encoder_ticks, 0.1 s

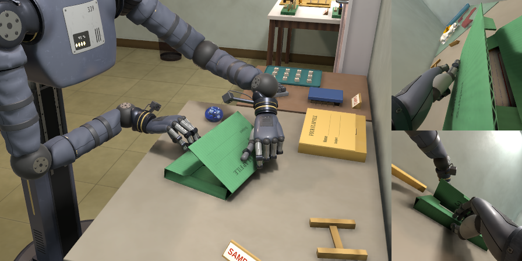R joints 5 3 -79 98 -78 -80 84, 376 100 787, 75 1 -66, 66 -2 75, 14, tips 15 36 123, 21 64 126, 4 66 126, -12 62 122, -27 58 109. L joints 37 36 -47 86 78 -50 -42, 570 121 771, 14 -16 -98, -42 89 -20, 0, tips 62 -97 78, 22 -82 105, 5 -40 64, -10 -38 59, -22 -38 54. Torso joints 654. Base. Camera 925 -851 1392, -44 78 -45, 87 50 0
2108,2078,1149,3158,1156,1135,3008,14,15,36,123,21,64,126,4,66,126,-12,62,122,-27,58,109,2471,2460,1517,3028,2931,1479,1565,0,62,-97,78,22,-82,105,5,-40,64,-10,-38,59,-22,-38,54,654,0,0,2048

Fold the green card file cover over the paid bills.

2110,2080,1156,3147,1174,1143,3015,0,15,37,123,21,56,124,4,60,125,-13,62,121,-27,57,109,2460,2465,1514,3035,2934,1479,1554,0,63,-96,79,23,-79,105,5,-40,64,-10,-38,58,-22,-38,54,653,0,0,2048
